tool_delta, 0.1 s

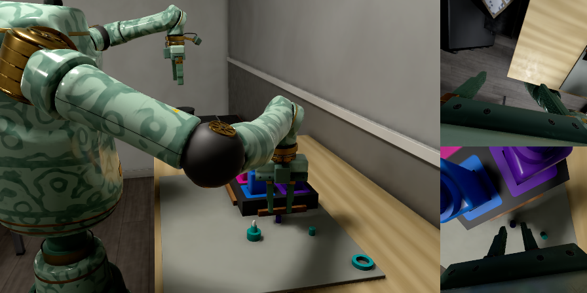R 128 400 729, 1 100 0, 100 -1 -6, 30. L -158 196 1327, 1 100 0, 24 0 -97, 110. Base. Camera 449, -1 33 94, 100 2 0

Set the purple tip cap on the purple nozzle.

R500499516500500500500 L500500500
